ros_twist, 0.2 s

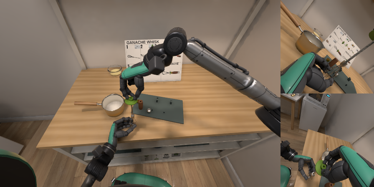R 367 86 244, -13 6 -99, 20 98 3, 5, tips 16 33 124, 24 59 125, 6 46 123, -10 43 56, -22 42 51. L 358 96 57, 62 -78 -12, -79 -62 -1, 21, tips 15 -26 124, 21 -61 125, 4 -63 126, -13 -58 121, -28 -59 109. Base. Head 9 41. Camera 119 13 521, 69 11 -72, 15 -99 -1

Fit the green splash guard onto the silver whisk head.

right_twist: {linear: {x: -0.002, y: 0.000, z: -0.042}, angular: {x: 0.00, y: 0.00, z: 0.00}}
right_gripper: {position: 0.000}
right_thumb: {thumb_x: 0.000, thumb_y: 0.000, thumb_z: 0.000}
right_index: {index_x: 0.000, index_y: 0.000, index_z: 0.000}
right_middle: {middle_x: 0.000, middle_y: 0.000, middle_z: 0.000}
right_ring: {ring_x: 0.000, ring_y: 0.000, ring_z: 0.000}
right_little: {little_x: 0.000, little_y: 0.000, little_z: 0.000}
left_twist: {linear: {x: 0.000, y: 0.000, z: 0.000}, angular: {x: 0.00, y: 0.00, z: 0.00}}
left_gripper: {position: 0.006}
left_thumb: {thumb_x: 0.000, thumb_y: 0.000, thumb_z: 0.000}
left_index: {index_x: 0.000, index_y: 0.000, index_z: 0.000}
left_middle: {middle_x: 0.000, middle_y: 0.000, middle_z: 0.000}
left_ring: {ring_x: 0.000, ring_y: 0.000, ring_z: 0.000}
left_little: {little_x: 0.000, little_y: 0.000, little_z: 0.000}
cmd_vel: {linear: {x: 0.000, y: 0.000}, angular: {z: 0.00}}
head: {pan: 0.00, tilt: 0.00}
